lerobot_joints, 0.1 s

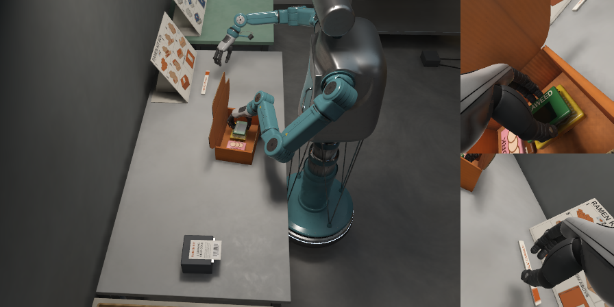R joints 34 59 -31 78 100 -53 -55, 516 -385 124, 12 13 -98, 68 71 18, 32, tips 15 24 125, 21 71 125, 4 71 125. L joints 45 18 -80 105 7 -82 73, 413 0 52, 2 0 -100, -99 17 -2, 51, tips 15 -9 124, 22 -75 126, 4 -76 125. Torso joints 367. Base. Camera 350 1404 1485, 5 -65 -76, -100 -6 -2
{"right_j1.pos": 33.8, "right_j2.pos": 58.7, "right_j3.pos": -31.2, "right_j4.pos": 77.6, "right_j5.pos": 100.3, "right_j6.pos": -53.4, "right_j7.pos": -55.2, "right_grip.pos": 34, "right_thumb_x.pos": 15.1, "right_thumb_y.pos": 23.6, "right_thumb_z.pos": 124.6, "right_index_x.pos": 21.0, "right_index_y.pos": 70.8, "right_index_z.pos": 125.4, "right_middle_x.pos": 3.9, "right_middle_y.pos": 70.8, "right_middle_z.pos": 125.0, "left_j1.pos": 45.4, "left_j2.pos": 17.6, "left_j3.pos": -80.1, "left_j4.pos": 104.9, "left_j5.pos": 6.8, "left_j6.pos": -82.4, "left_j7.pos": 72.6, "left_grip.pos": 53, "left_thumb_x.pos": 15.0, "left_thumb_y.pos": -9.5, "left_thumb_z.pos": 124.4, "left_index_x.pos": 21.6, "left_index_y.pos": -75.4, "left_index_z.pos": 125.7, "left_middle_x.pos": 4.2, "left_middle_y.pos": -75.9, "left_middle_z.pos": 125.4, "t1.pos": 366.5, "forward.pos": 0.0, "left.pos": 0.0, "turn_left.pos": 0.0}

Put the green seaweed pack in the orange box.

{"right_j1.pos": 33.8, "right_j2.pos": 58.7, "right_j3.pos": -31.1, "right_j4.pos": 77.6, "right_j5.pos": 100.3, "right_j6.pos": -53.4, "right_j7.pos": -55.3, "right_grip.pos": 34, "right_thumb_x.pos": 15.2, "right_thumb_y.pos": 23.6, "right_thumb_z.pos": 124.2, "right_index_x.pos": 21.0, "right_index_y.pos": 70.6, "right_index_z.pos": 125.3, "right_middle_x.pos": 3.9, "right_middle_y.pos": 71.1, "right_middle_z.pos": 125.5, "left_j1.pos": 45.0, "left_j2.pos": 17.7, "left_j3.pos": -81.7, "left_j4.pos": 102.5, "left_j5.pos": 5.8, "left_j6.pos": -79.7, "left_j7.pos": 73.9, "left_grip.pos": 38, "left_thumb_x.pos": 15.9, "left_thumb_y.pos": -24.2, "left_thumb_z.pos": 123.5, "left_index_x.pos": 21.2, "left_index_y.pos": -66.9, "left_index_z.pos": 124.4, "left_middle_x.pos": 4.3, "left_middle_y.pos": -70.2, "left_middle_z.pos": 124.2, "t1.pos": 366.6, "forward.pos": 0.0, "left.pos": 0.2, "turn_left.pos": 0.0}
